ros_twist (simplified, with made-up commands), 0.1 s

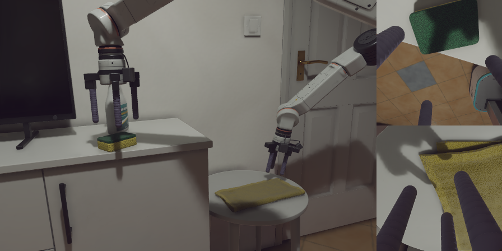R 677 -119 571, 14 13 -98, -93 -32 -18, 54. L 701 559 888, 0 0 -100, 20 -98 0, 110. Camera 8 836 1020, 78 -58 -21, -60 -80 -3

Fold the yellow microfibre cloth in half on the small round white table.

right_twist: {linear: {x: 0.030, y: -0.009, z: -0.012}, angular: {x: -0.03, y: 0.08, z: -0.71}}
right_gripper: {position: 0.050}
left_twist: {linear: {x: 0.000, y: 0.000, z: 0.000}, angular: {x: 0.00, y: 0.00, z: 0.00}}
left_gripper: {position: 0.110}
